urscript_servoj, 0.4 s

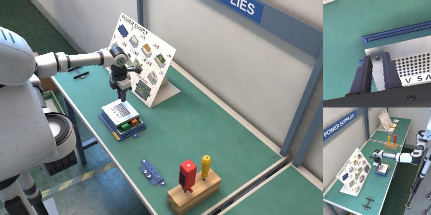R joints -95 99 100 100 82 79 -10, 600 372 76, -1 0 -100, 11 -99 0, 17. Torso joints 671. Base. Camera 211 -682 1094, 35 62 -70, 87 -49 0
servoj([-1.6530, 1.7313, 1.7396, 1.7377, 1.4384, 1.3845, -0.1675])
rq_move(215)
set_torso([0.671])
set_base([0.000, 0.000, 0.0000])

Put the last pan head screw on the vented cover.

servoj([-1.6720, 1.8058, 1.6701, 1.8723, 1.3740, 1.4130, -0.3340])
set_base([0.000, 0.000, -0.0001])
